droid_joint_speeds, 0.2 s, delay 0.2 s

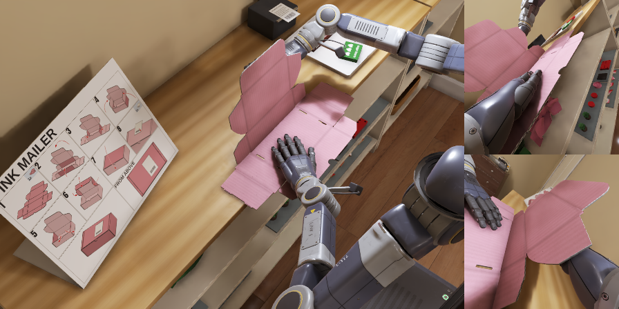R joints 30 59 -61 52 105 -65 -74, 618 -89 844, 11 38 -92, 26 88 40, 27, tips 55 104 74, 26 139 102, 4 153 102, -18 145 97, -40 122 86. L joints 67 56 -128 110 -7 -25 59, 422 60 751, 28 -23 -93, -71 60 -37, 31, tips 55 -104 74, 28 -145 95, 5 -156 99, -17 -146 96, -40 -123 85. Torso joints 513. Base. Camera 82 767 1816, 38 -48 -79, -77 -63 1

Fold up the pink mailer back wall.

[0.27, -0.14, -0.39, 0.80, -0.47, 0.19, 0.67, 0.70, 0.000, 0.000, 0.000, 0.000, 0.000, 0.000, 0.000, 0.000, 0.000, 0.000, 0.000, 0.000, 0.000, 0.000, 0.000, 0.00, 0.01, 0.00, 0.01, 0.01, 0.00, 0.00, 0.84, 0.000, 0.000, 0.000, -0.001, -0.002, -0.005, -0.002, 0.007, 0.004, 0.000, 0.005, 0.002, 0.000, 0.000, 0.000, -0.003, 0.000, 0.000, 0.00]
